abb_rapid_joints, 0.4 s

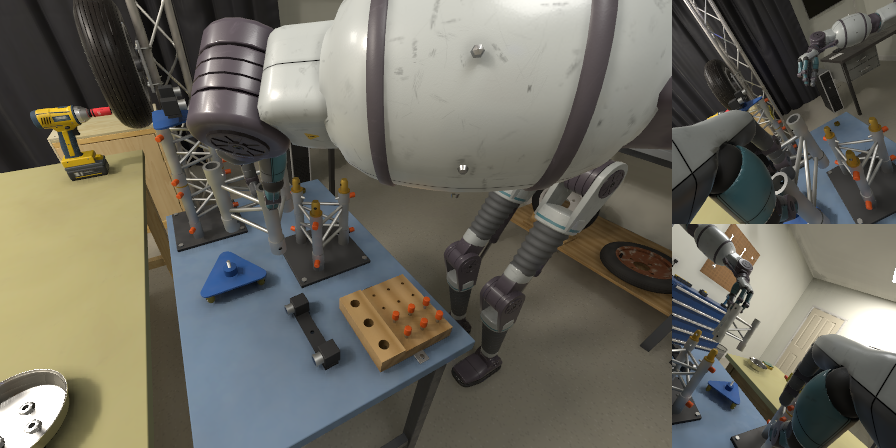R joints 5 47 14 99 108 -55 -63, 600 -443 973, 41 40 -82, 58 58 57, 12, tips 21 36 154, 23 81 155, 9 55 93. L joints 89 40 -86 78 127 -56 -62, 747 87 1029, -6 -23 -97, -10 97 -23, 18, tips 22 -39 152, 33 -77 155, 8 -77 155. Torso joints 546. Base. Camera 797 528 1283, -29 -75 -60, -93 36 -1
T_ROB_R: MoveAbsJ [5.2,47.0,14.1,99.2,107.7,-54.6,-63.5], vmax, fine, tool0;
T_ROB_R: g_MoveTo 11.6;
T_ROB_R: Set_thumb [21.3,35.7,153.6];
T_ROB_R: Set_index [23.0,80.7,155.3];
T_ROB_R: Set_middle [9.0,54.5,92.9];
T_ROB_L: MoveAbsJ [88.8,40.2,-86.2,77.9,127.1,-56.3,-62.1], vmax, fine, tool0;
T_ROB_L: g_MoveTo 17.9;
T_ROB_L: Set_thumb [21.8,-38.6,152.3];
T_ROB_L: Set_index [33.5,-76.9,154.9];
T_ROB_L: Set_middle [7.7,-76.9,155.0];
Set_torso [546.5];
Set_base [0.0,0.0,0.0];

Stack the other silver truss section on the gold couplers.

T_ROB_R: MoveAbsJ [5.2,47.1,14.2,99.4,107.7,-54.5,-63.4], vmax, fine, tool0;
T_ROB_R: g_MoveTo 11.1;
T_ROB_R: Set_thumb [21.2,35.8,153.6];
T_ROB_R: Set_index [22.8,80.6,155.3];
T_ROB_R: Set_middle [9.0,54.7,92.7];
T_ROB_L: MoveAbsJ [90.6,37.9,-84.1,80.9,130.7,-63.5,-65.1], vmax, fine, tool0;
T_ROB_L: g_MoveTo 3.3;
T_ROB_L: Set_thumb [23.9,-62.7,144.3];
T_ROB_L: Set_index [31.0,-61.0,149.2];
T_ROB_L: Set_middle [7.5,-62.5,148.2];
Set_torso [545.4];
Set_base [-0.1,0.0,0.0];
